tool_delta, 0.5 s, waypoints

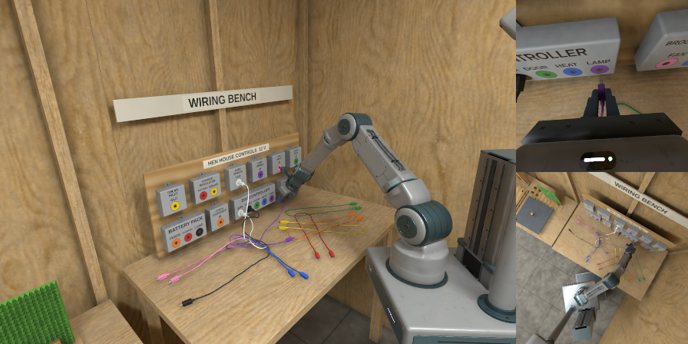R 81 585 1327, -44 78 45, 71 0 70, 12. Base. Camera 658, -2 31 95, 100 5 0

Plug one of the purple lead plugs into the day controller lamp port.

R509499506500500500488 B500500500
